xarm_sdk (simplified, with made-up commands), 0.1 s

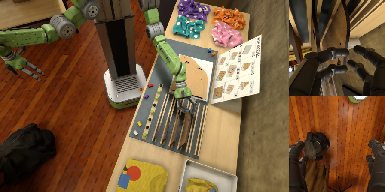R 268 -549 222, 0 0 -100, 54 84 0, 126, tips 18 -74 147, 18 74 147, -18 74 147, -18 -74 147. L 703 234 123, 84 -3 -54, 21 94 28, 11, tips 19 40 142, 18 13 126, -18 14 127, -18 32 147. Base. Camera 943 -100 1028, -41 14 -90, 29 96 1
right.set_servo_cartesian([267.7, -549.4, 221.9, -179.9, -0.2, 147.6])
right.set_gripper_position(850)
right.move_thumb(18.4, -73.8, 146.7)
right.move_index(18.4, 73.6, 146.7)
right.move_middle(-18.4, 73.6, 146.7)
right.move_ring(-18.4, -73.6, 146.7)
left.set_servo_cartesian([702.7, 233.5, 122.7, 152.7, 52.3, 145.1])
left.set_gripper_position(74)
left.move_thumb(18.7, 40.2, 142.1)
left.move_index(18.4, 13.3, 126.4)
left.move_middle(-18.4, 13.7, 126.7)
left.move_ring(-18.4, 32.2, 147.1)
base.move(0.0, 0.0, 0.0)

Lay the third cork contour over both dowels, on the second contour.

right.set_servo_cartesian([267.7, -549.3, 222.0, -179.9, -0.1, 147.6])
left.set_servo_cartesian([704.6, 233.9, 122.0, 152.7, 52.2, 145.1])
left.set_gripper_position(73)
left.move_index(18.4, 13.4, 126.4)
left.move_middle(-18.4, 13.6, 126.7)
left.move_ring(-18.4, 32.1, 147.3)
base.move(-0.1, -0.1, 0.0)
